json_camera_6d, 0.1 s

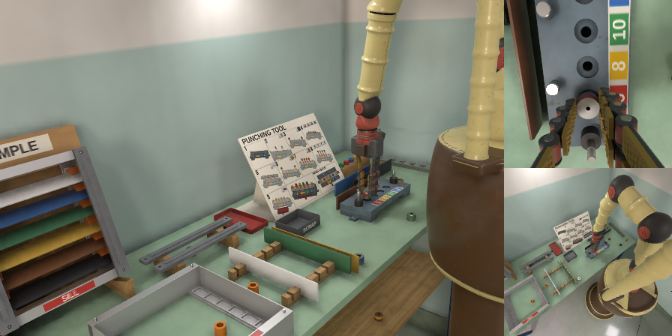R 378 70 1503, 7 94 32, 73 17 -66, 26. Base. Camera 1483, -7 -94 -33
{"arm": {"position": [0.378, 0.070, 1.503], "rotation": [0.679, -0.285, 0.676, 0.730, 0.169, -0.662], "gripper": 0.026}, "base": [0.000, 0.000, 0.000]}

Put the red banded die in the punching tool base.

{"arm": {"position": [0.380, 0.073, 1.504], "rotation": [0.679, -0.287, 0.676, 0.730, 0.169, -0.662], "gripper": 0.001}, "base": [0.000, 0.000, 0.000]}
